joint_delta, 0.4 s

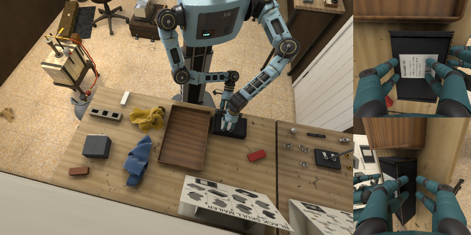R joints 29 -2 -88 81 -17 -100 -73, 394 28 38, 67 -31 -67, -61 28 -74, 14, tips 19 -15 131, 19 15 131, -19 15 131, -19 -15 131. L joints 80 10 -112 75 -98 61 -135, 486 7 71, 8 -4 -100, -90 42 -9, 54, tips 19 35 131, 19 -35 131, -19 -35 131, -19 36 131. Torso joints 812. Base. Camera 868 -375 1054, -45 10 -89, 24 97 -1

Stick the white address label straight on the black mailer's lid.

R500500501499501501499502t499499500i500500500m500500500r500499500 L503520492540487495524502t500502500i500500500m500500500r500502500 B500500500
